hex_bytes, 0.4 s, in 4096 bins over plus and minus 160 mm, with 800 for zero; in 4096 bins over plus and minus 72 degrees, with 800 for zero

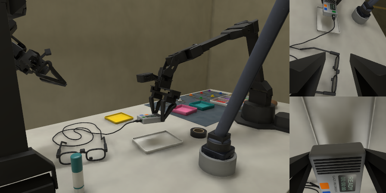R 47 250 699, -25 95 -21, 43 -9 -90, 55. L -246 113 607, 78 62 3, 30 -34 -89, 29. Camera 340, 0 24 97, 100 0 0

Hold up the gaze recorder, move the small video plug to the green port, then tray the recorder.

95689F9C586586E79D5327EC8197F58028027FC901
